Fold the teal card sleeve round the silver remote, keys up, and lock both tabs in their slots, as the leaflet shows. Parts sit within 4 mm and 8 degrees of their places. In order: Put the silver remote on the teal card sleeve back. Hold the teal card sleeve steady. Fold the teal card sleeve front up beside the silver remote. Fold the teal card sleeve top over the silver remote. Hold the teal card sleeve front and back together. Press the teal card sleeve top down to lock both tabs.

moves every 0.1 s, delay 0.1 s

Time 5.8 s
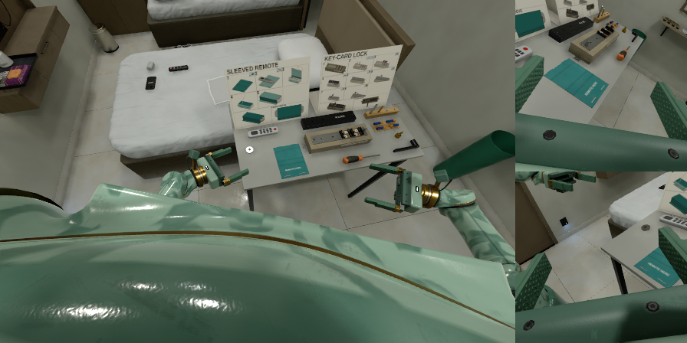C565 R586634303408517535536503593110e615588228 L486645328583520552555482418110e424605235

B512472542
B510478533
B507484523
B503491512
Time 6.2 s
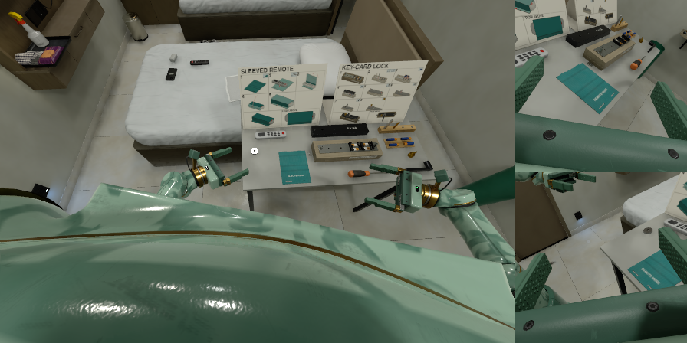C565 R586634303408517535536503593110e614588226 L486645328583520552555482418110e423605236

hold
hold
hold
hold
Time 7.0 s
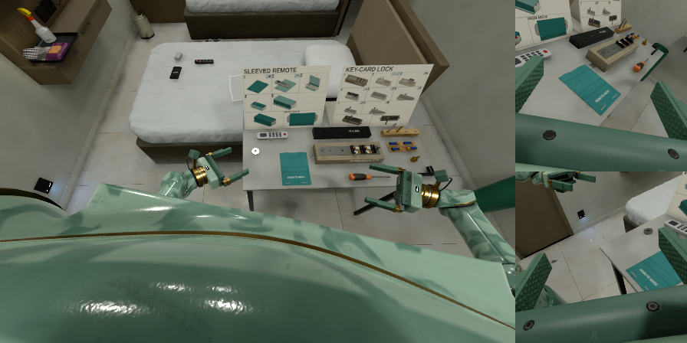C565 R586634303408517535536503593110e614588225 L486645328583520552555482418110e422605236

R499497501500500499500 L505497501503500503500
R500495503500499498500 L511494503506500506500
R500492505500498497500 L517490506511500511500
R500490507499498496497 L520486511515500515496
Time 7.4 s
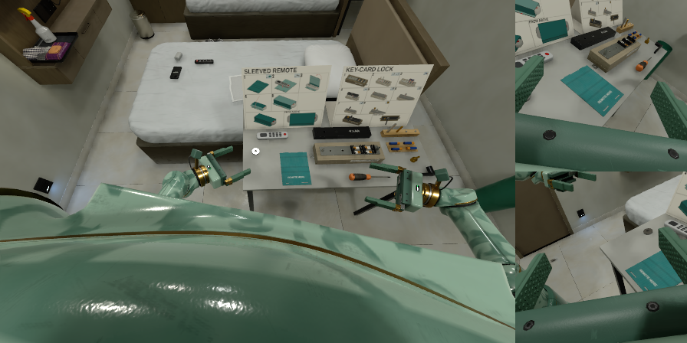C565 R586633304408519534535502594110e615587225 L489644329582522553556490418110e424605236

R499487508499498495500 L521480517521498518500
R499485509499498494495 L519474523525495520495e523505499
R499485510499497494500 L514470525527493520500e529505496
R499484510499497494500 L509467527529491520500
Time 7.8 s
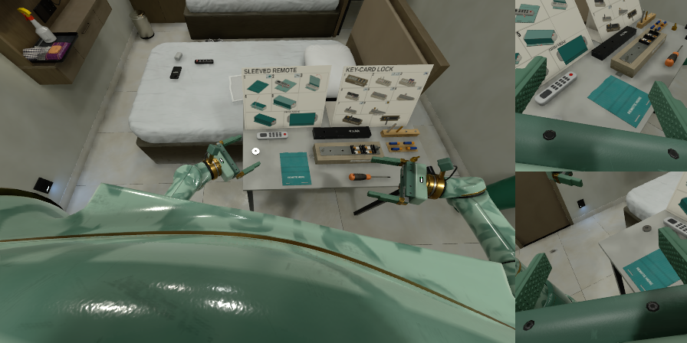C565 R586627307409526531532501595106e618584226 L497635337573524564557531423105e432607236

R500483511499497493500 L505466526529491518500
R499483510499497493497 L503464525529491518496
R499483511499497494500 L502463523530491518500
R499484510499497494500 L502462521531491517500
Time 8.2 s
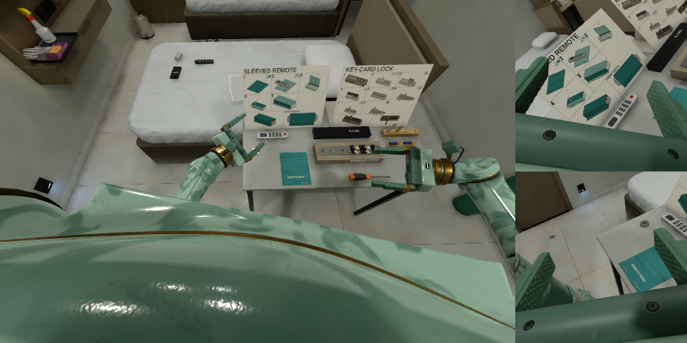C565 R586620311410535526528499596102e621581230 L499621348559512580550572453101e439608238

R499483511500497494500 L503463518532491517500
R499483511500497493496 L504464515533492518496
R499483511499497493500 L505464512534493519500
R499483510499497493500 L507466509534493519500
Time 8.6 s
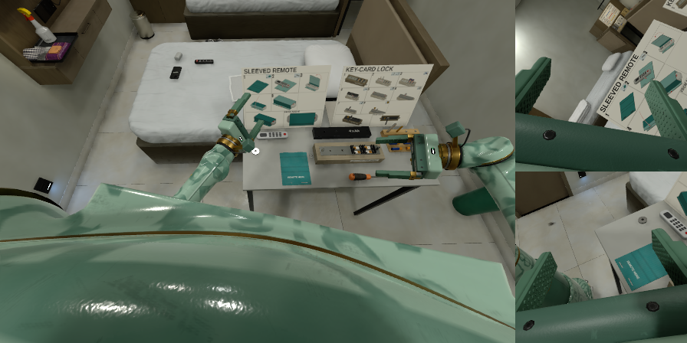C565 R586614316413544522523498597098e623577234 L501605355549486586531595498097e430607252

R500483510499497494500 L509469505534494519500
R500483510499498494497 L511472502536494520496
R500483510499498494500 L512475500537495521500
R499483510499497493500 L512479498537495521497
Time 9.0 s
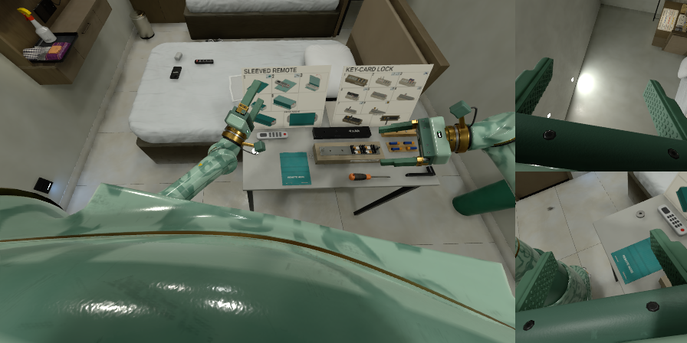C565 R585607320417552518520498598095e625573239 L505593357549458576502588547093e428604265

R499483511499497493500 L512483497537496521500
R500483511499497494496 L512487496537497522500
R500483510499497494500 L511489496538497522500
R500484510500497493500 L510491496538497521496
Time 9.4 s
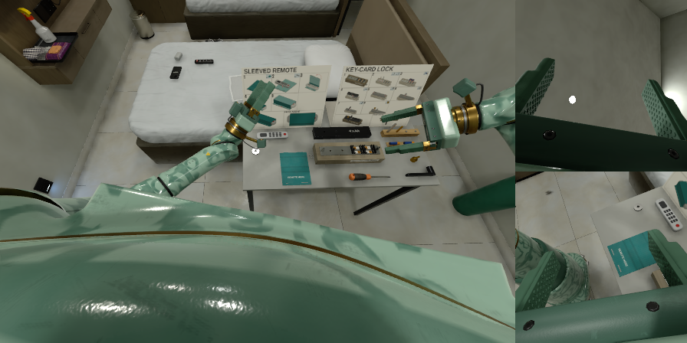C565 R585600325421560513515498599091e626568246 L510587356562441551476548584090e428600278

R499483510500497493500 L508493497539498521500
R499483510499497494497 L507495497540499521497
R499483510499497494500 L506495498540500520500
R500483511499497493500 L505496498540501519500
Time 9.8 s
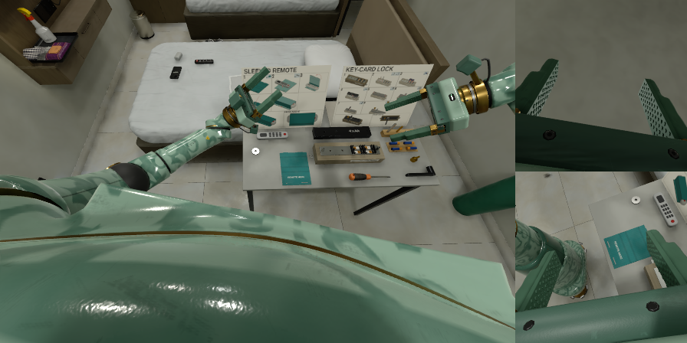C565 R585593329427567509510497599088e626563253 L514584354579441519468487594083e428592292

R500482511499497493500 L505496498540502519500
R500482510499497494497 L505496498541503518496
R500483510499497494500 L505497498541505518500
R500483510499497493500 L505499497541506517500
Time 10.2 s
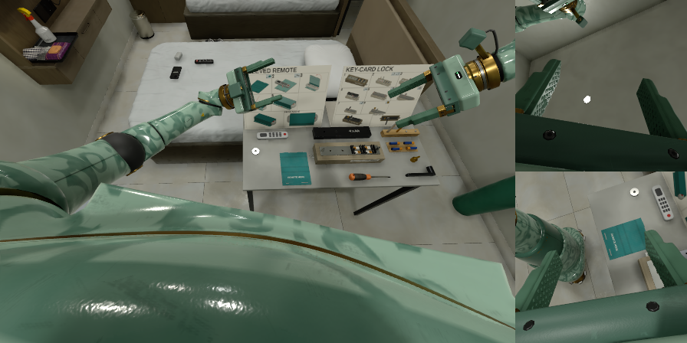C565 R585586334433574505506498600085e625557260 L516583354592462487481430569079e428581304

R500483510499497493500 L505500497540508517500
R500483510499497493496 L504501498540509516497
R500484509500497494500 L503502499540510516500
R500485508500498495500 L503503500540511516500
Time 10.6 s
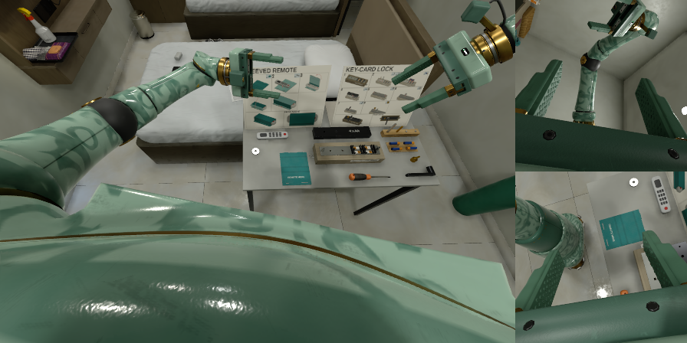C565 R585579338441580501501499600081e623550267 L518583353594499465507402519076e428568313

R500487507500498495500 L502503502540513516500
R500490506499498496500 L501503503540514515497
R500492504499499497500 L501502505539515515500
R500494503500499498500 L500502508539516515500
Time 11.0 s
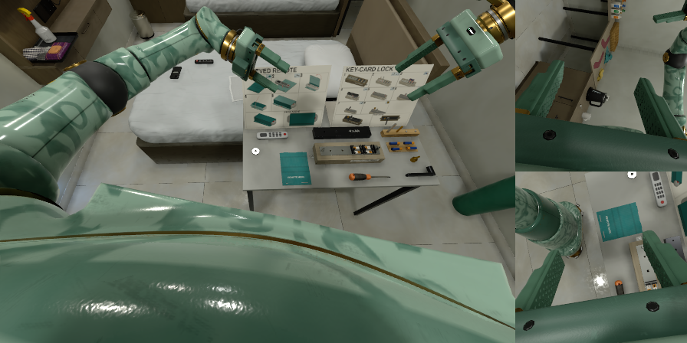C565 R586575341446584499498500600081e621545271 L518585354582542460525412460073e430554320

L500499510538517514500
L501497511538517514500
L502494511537517513500
L502492512534517512497
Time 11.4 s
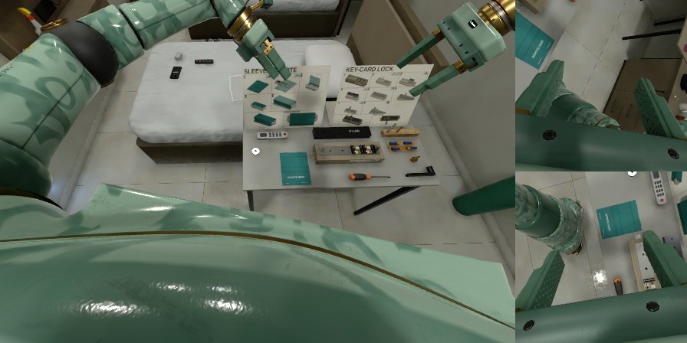C565 R586574342447585499497500600081e620544272 L519585359561575476524453415073e432542323

L502491511529516510500
L503491509524513508500
L503493506517509505500
L502494503512506504500
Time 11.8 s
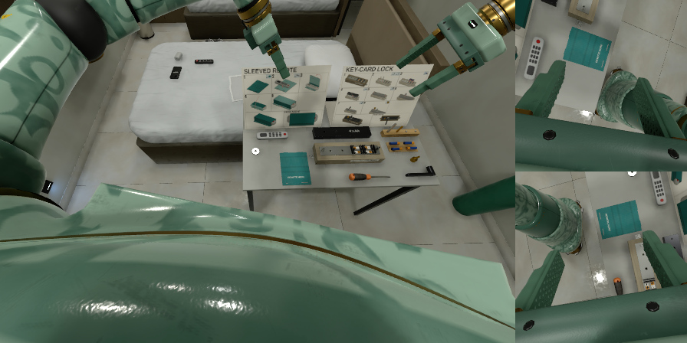C565 R586574342447585499497500600081e620544272 L520581363548588497507492401070e434534324

L501497501506503502500
hold
hold
hold
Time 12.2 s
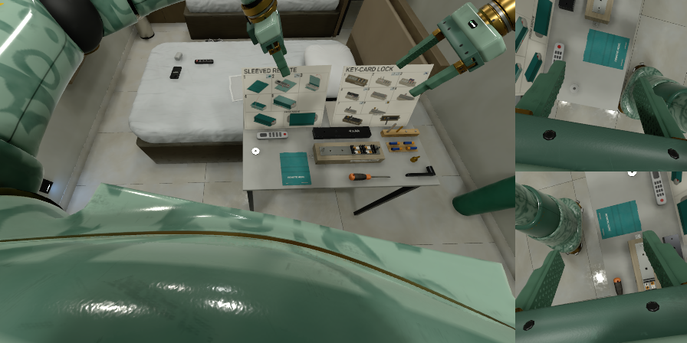C565 R586574342447585499497500600081e621544272 L520581364545589502504500400070e434533324

R499502500 L500502499
R499506500e500505500 L500506499e500505500
R500510499e501508500 L499510500e500509500
R500513499e502510499 L499514500e500513501
R500515500e502511499 L500516500e500515501
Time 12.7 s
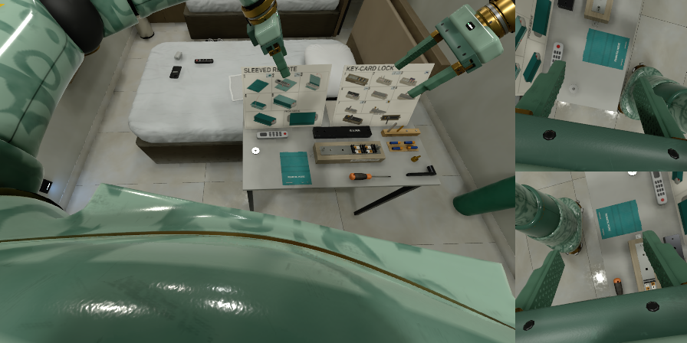C565 R586575342447585499497500600081e621544272 L520581364546589502504500400070e434534324

R500519500e502514500 L500519499e500518501
R500522499e502518500 L500522499e500521501
R500523499e502519499 L500522500e500522501
R499521500e502518500 L500521500e500520501
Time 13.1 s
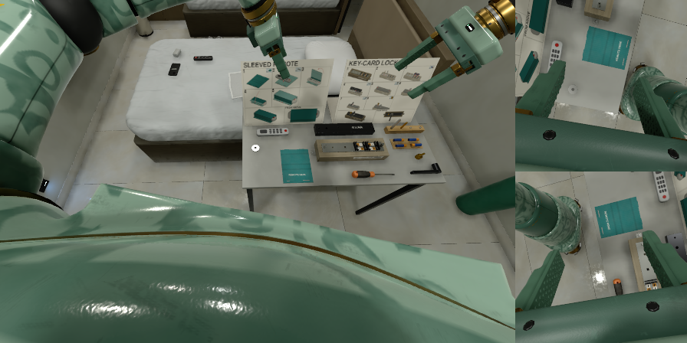C565 R586575341447585499497500600081e622544271 L520582364545589502504500400070e434535324

R500522500e502519500 L500522499e499521501
R500523499e502521500 L499523499e499523501
R500520499e501520500 L499520500e499522502
R500519500e501519501 L500519500e500520501
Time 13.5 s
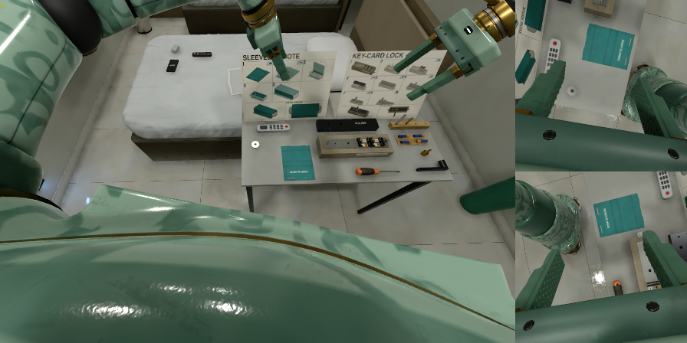C565 R585576341447585499497500600081e622543270 L520583363546589502504500400070e433535324

R500518500e501518501 L500518499e500518501
R500517499e502516500 L500517499e499517501
R500517499e502516500 L499516500e499517502
R499518499e502517501 L499518500e500519502
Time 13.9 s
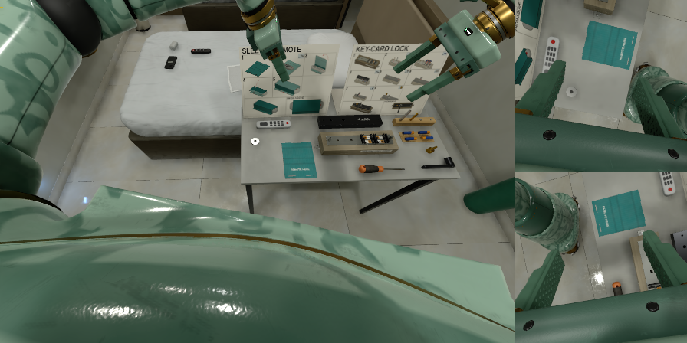C565 R585576340447585499498500600081e623542270 L520583362546589502504500400070e433535324

R499519500e501518501 L500519500e500519502
R500517500e501517501 L500518499e500518502
R500516499e502516501 L500516499e499516502
R500517499e502518501 L500517499e499518502
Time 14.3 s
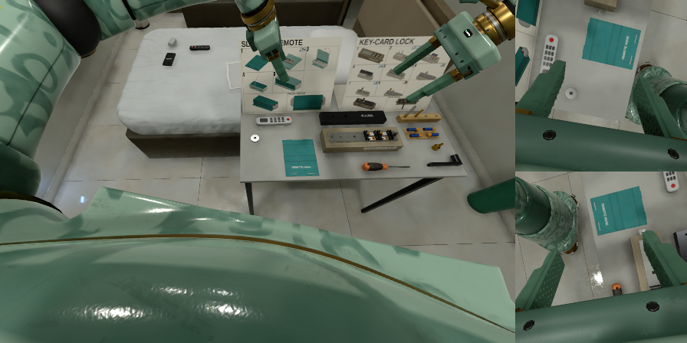C565 R585576339447585499497500600081e623542269 L520583361545589502504500400070e432535323

R500520499e502519501 L500519499e499520502
R500519500e502518501 L500519500e499519502
R500517500e502517501 L500517500e499518503
R499517499e502519501 L499518499e499519503
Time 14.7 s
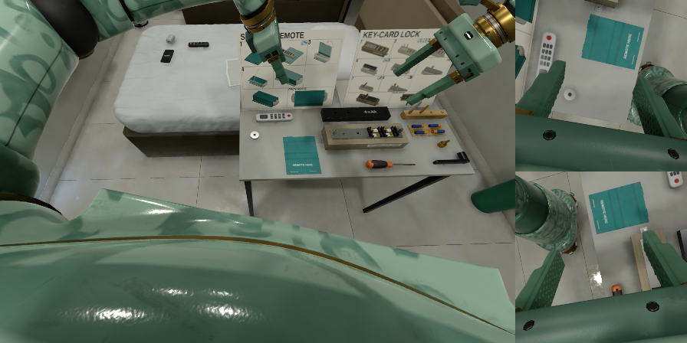C565 R585576338447585499498500600081e624542268 L519583360546589502504500400070e431535323

R499517499e502518501 L499517499e499518503
R500517499499500500500e502517501 L500517500e499518503
R500520500e502519501 L500520500e500520503
R500520500e503520501 L500520500e499520503
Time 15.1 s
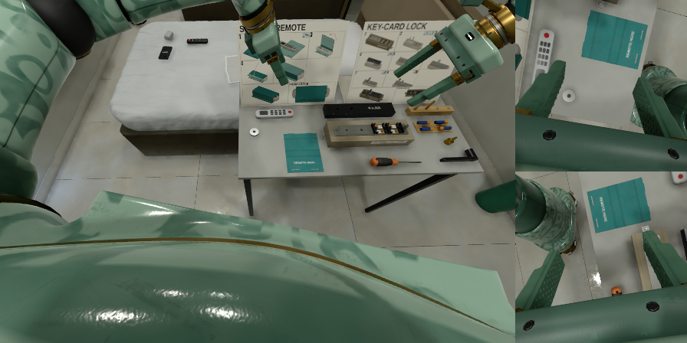C565 R585576337447585498497500600081e624542267 L519583359546589502504500400070e431535323

R500520500e503521500 L500519500e499520504
R500519499e504521500 L500519499e499521504
R500521499e504522500 L500522499e499523504
R500521500e504522501 L499522500e499523504
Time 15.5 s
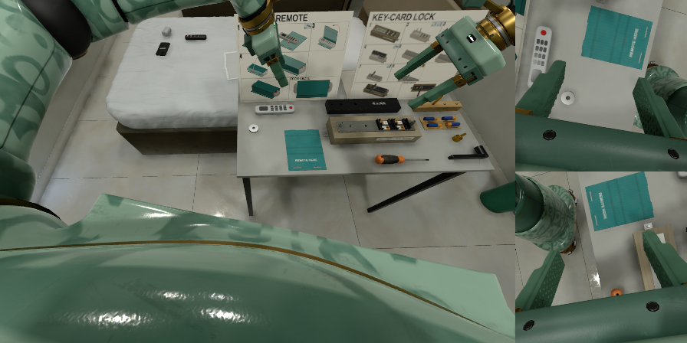C565 R584576334447585498498501600081e625542265 L519583357546589502504500400070e429535322

R500522500e503522501 L500522500e499522504
R500520500e503520501 L500519499e499520504
R499518499e504519501 L500517499e499519504
R500519499e504520501 L500519499499500500500e499521505
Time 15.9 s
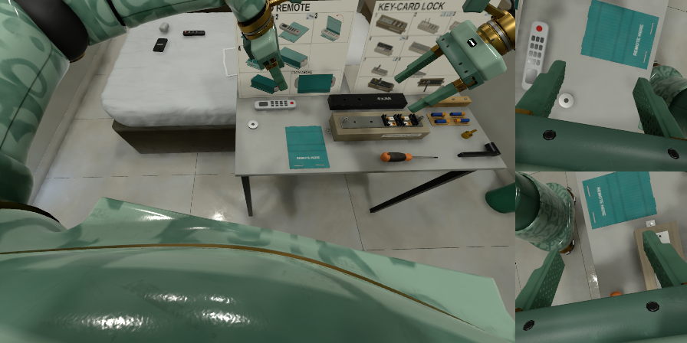C565 R584576332447585498498501600081e626542263 L518583354546589502504500400070e428535321

R500522499e504523501 L499522499e499523505
R500520500e504521501 L500520500e498521505
R499520500e504522501 L500521500e498522505
R499520499e504522501 L500521499e498522505
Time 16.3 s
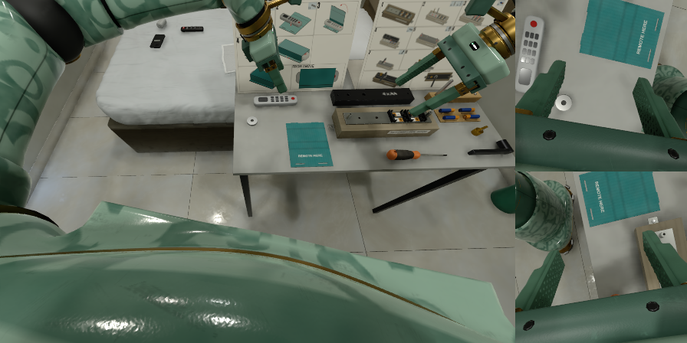C565 R583576329447585498498501600081e627542260 L518583351545589501504499400070e427535320

R500520500e504521501 L499520500e497522505
R500519500e504520501 L500519500e498521505
R500519499e504521501 L500520499e498521506
R500520499e505522501 L500520499e498521506
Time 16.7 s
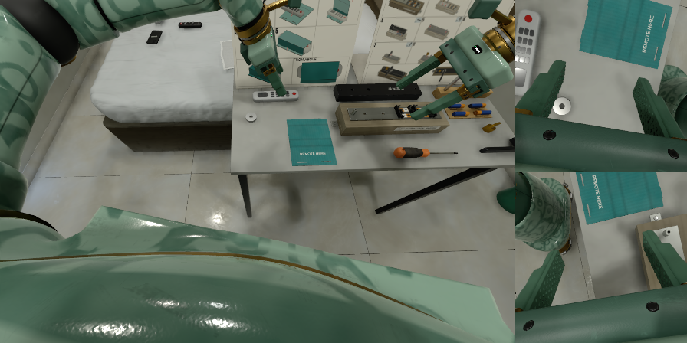C565 R582576326447585498497501600081e628542257 L517583348546589501504499400070e425536319

R500520499e505522501 L500520499e497522506
R499520499e505522501 L500520500e497523506
R499518499e505521501 L499518499e497522506
R500516499e505520502 L499516499e497520507
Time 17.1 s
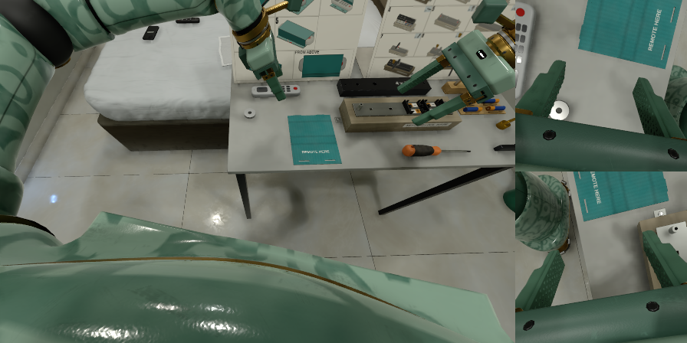C565 R581575322447585498498501600081e630542254 L516582344546589501504499400070e423536318

R500512500e504517502 L500511499501501500500e498516506
R500509499e503512501 L500508499e499512504
R500504499501500500500e502506500 L500504499e499507502
hold
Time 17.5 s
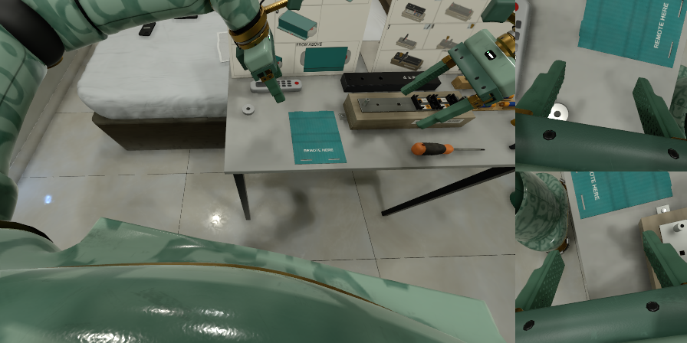C565 R581573319447585498497501600081e630540251 L515579341545589501503500400070e422534317

hold
hold
hold
hold
L499499510
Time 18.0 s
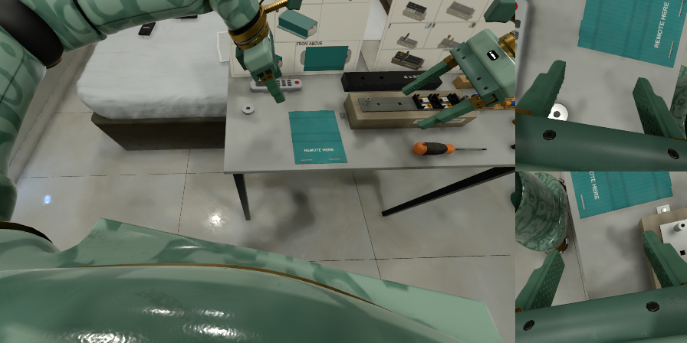C565 R581572318447585499498500600081e630540251 L515579341545589501503500400070e422533317

L498497523
L496494538
L495493548500499499500
L496494554
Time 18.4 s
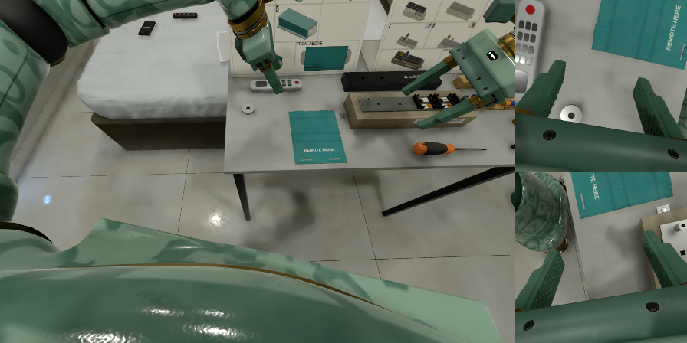C565 R581572318447585499498500600081e630540251 L514578352546589501503500400070e426532318

L497500554
L500513544
L503526530
L505529515
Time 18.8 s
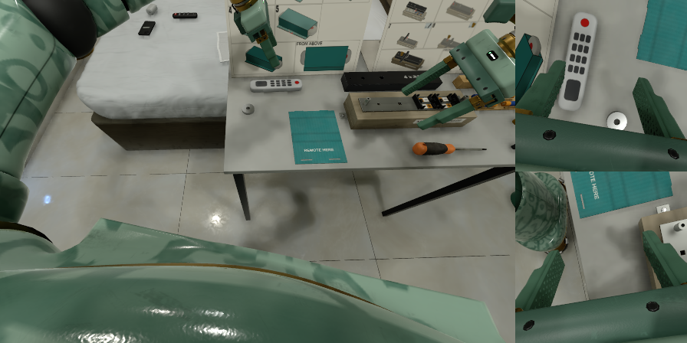C565 R581573318447585499498500600081e630540251 L514580372546589501503499400070e439533319

L504524505
L502514500
L501505500
hold
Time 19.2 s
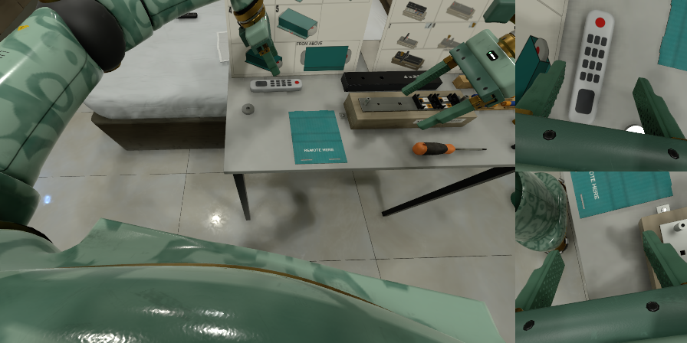C565 R581572318447585499498500600081e630540251 L515589374546589501504500400070e442537319

hold
hold
hold
L499499499
hold
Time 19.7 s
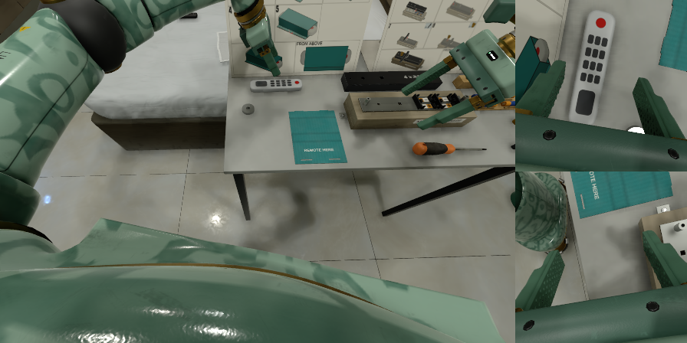C565 R581573318447585499498500600081e630540251 L515589374546589502504500400070e442537319

hold
hold
L501509501500500500497
L502519502
L504528503
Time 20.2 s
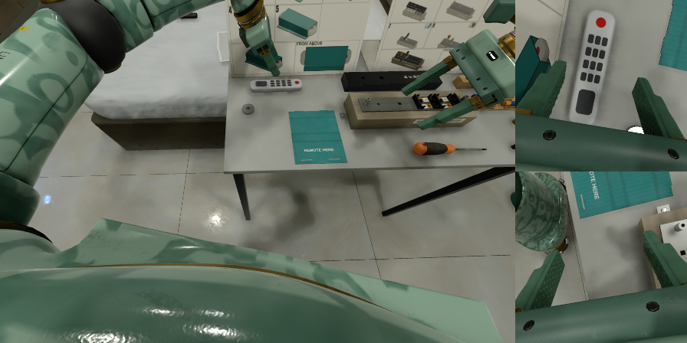C565 R581573319447585499498500600081e630540251 L516591375546589501504500400067e443539319

L504530504501500500497
L504528503
L504522502
L504518501
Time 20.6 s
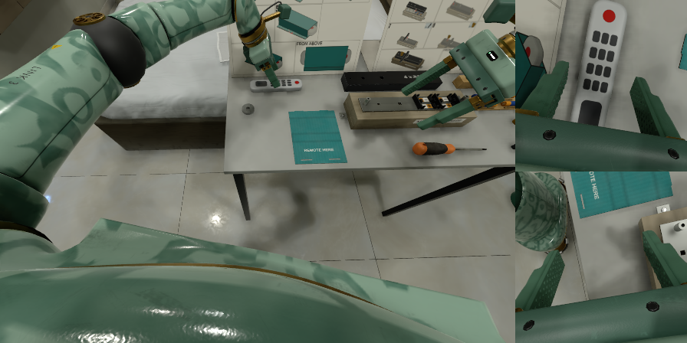C565 R581573318447585499498500600081e630540251 L517603376546589502504500400064e449545318

L503514500500499500500
L502508499
hold
L500499500
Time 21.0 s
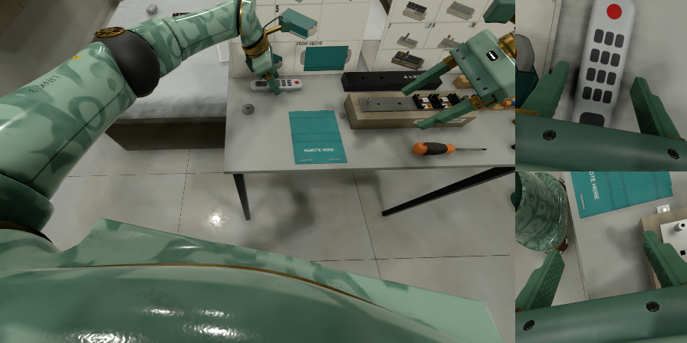C565 R581573319447585499498500600081e630540251 L518608376546589502504500400064e451547317

hold
L500499500500500500470
hold
hold
hold
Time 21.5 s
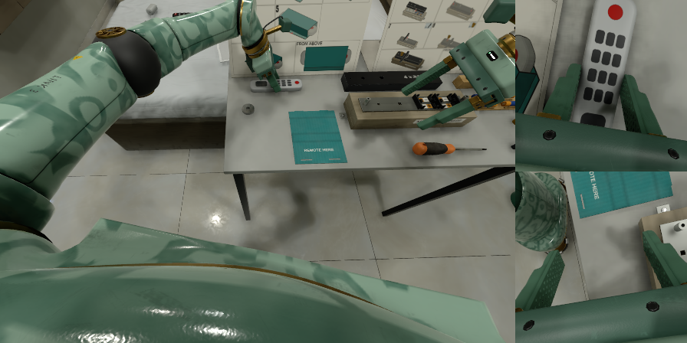C565 R581573318447585499498500600081e630540251 L518608376546589502504500400041e451547317

L500498499
R500499502 L500490499
R501498505 L500479500
R503497509 L500466499
R504496511 L502458495
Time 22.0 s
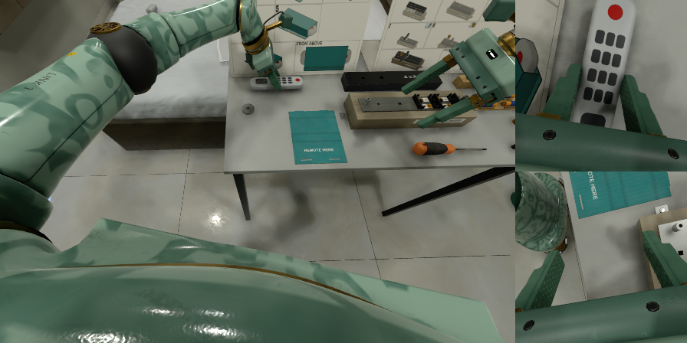C565 R581572320447585499497500600081e630540253 L519602376546589502505500400041e449543318

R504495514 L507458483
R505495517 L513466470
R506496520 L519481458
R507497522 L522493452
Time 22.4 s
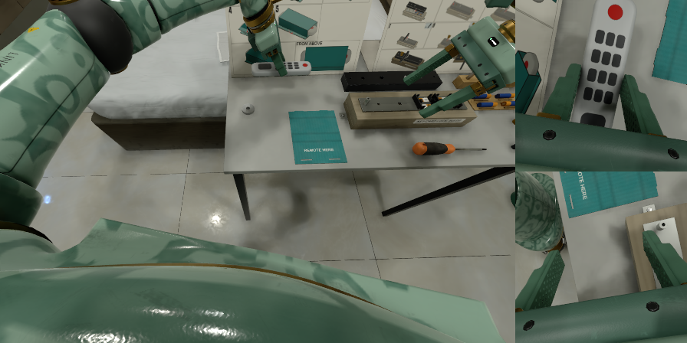C565 R583571327447585498497500600081e626538259 L522587368546589503505500400041e441536319

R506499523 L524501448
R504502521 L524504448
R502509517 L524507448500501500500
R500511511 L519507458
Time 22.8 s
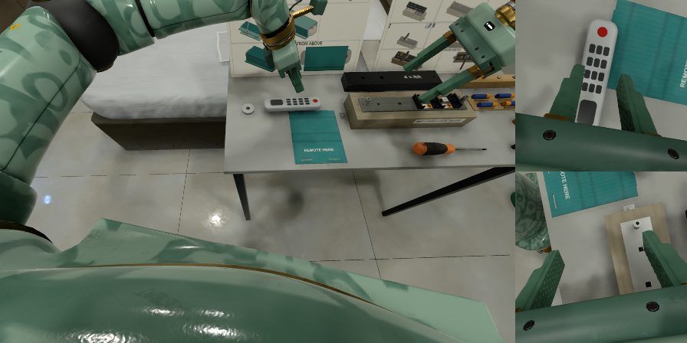C565 R586571336447585498497500600081e621536266 L532588347546589502505500400034e440537319

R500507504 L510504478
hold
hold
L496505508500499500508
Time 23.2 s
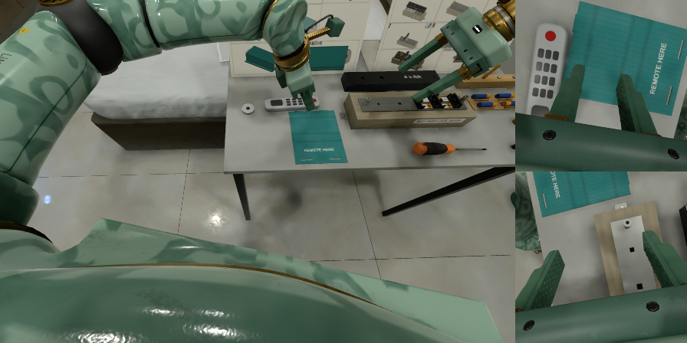C565 R586574338447585499497500600081e621537267 L536589339546589502504501400034e440538319

L492510518500499500519
L488515526500499500500
L487517528500498500510
L487518527
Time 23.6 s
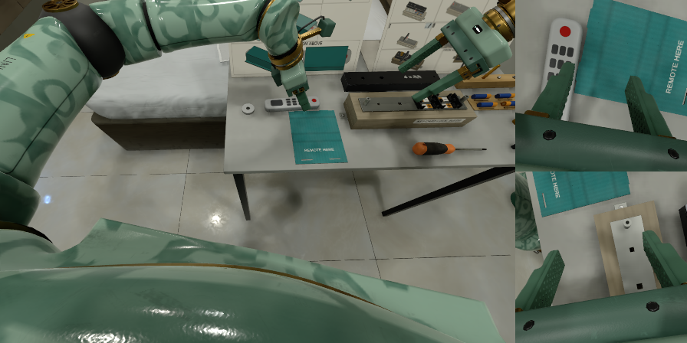C565 R586574338447585499498500600081e621537267 L532594347546589503505500400063e440541319

L489519525500499500500
L495519517500499500500
L500520508
L502518502
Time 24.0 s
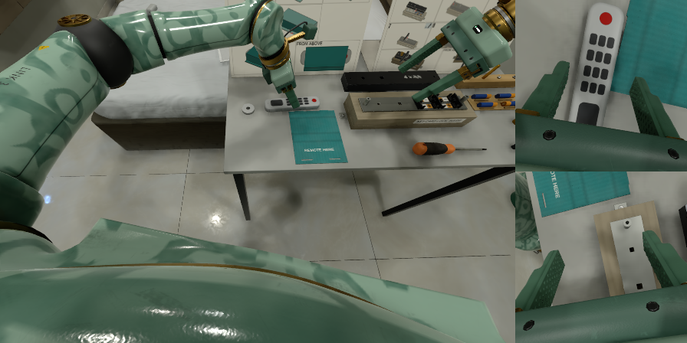C565 R586574338447585499498500600081e621537267 L529602356546589503507500400063e442545318

L502515500
L501509499
hold
hold
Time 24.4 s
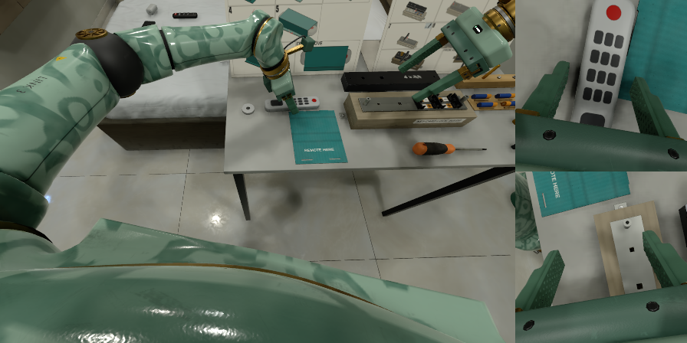C565 R586574338447585499498500600081e621537267 L530607356546589503507500400063e443547317

L500499500
hold
L500499499500500500467
hold
hold
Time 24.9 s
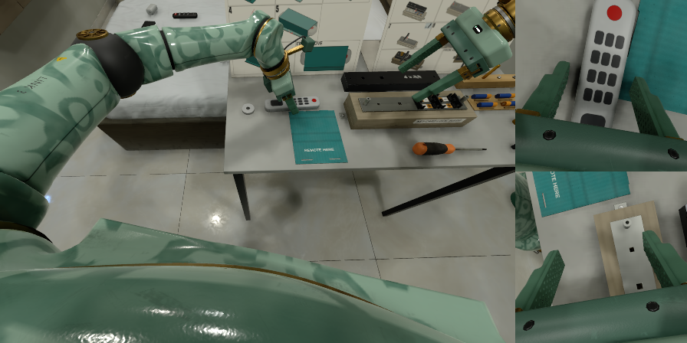C565 R586574338447585499498500600081e621537267 L530607356546589503507500400041e443547317

L500499500
R499499500 L500498500
R496498500 L500489500
R491496500 L501479497
R486494500 L505470487
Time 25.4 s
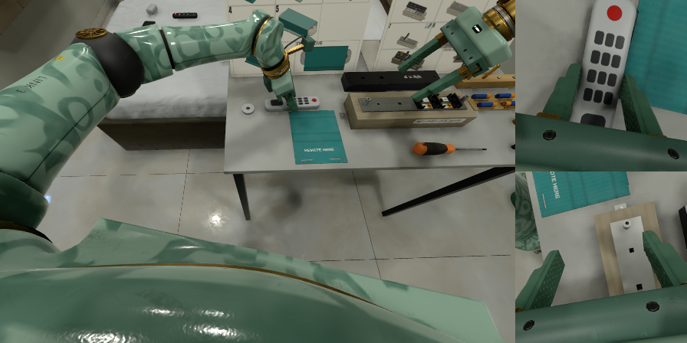C565 R585573338447585499498500600081e620537267 L530605356546589504508500400041e443545318

R481493500 L510468474500501500500
R476496501 L516477461500502500500
R475502501500499500500 L519490451
R480512501 L522498447500502500500
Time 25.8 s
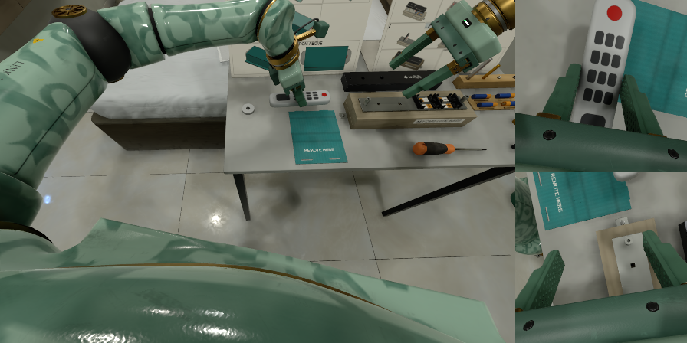C565 R576572338447585499497500600081e618538269 L535595345546589503506500400041e442540319

R486519500 L522499446500502500500
R492521499 L521503450499502500500
R494519499 L518508456499502500500
R496514499 L511514473
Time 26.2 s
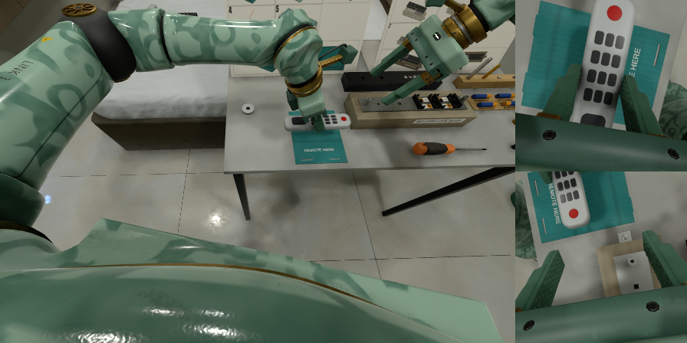C565 R571579339447585498497500600081e617542270 L544595324546589502504500400041e447541319

R498509500 L504516489
R499504500 L500510498
hold
hold
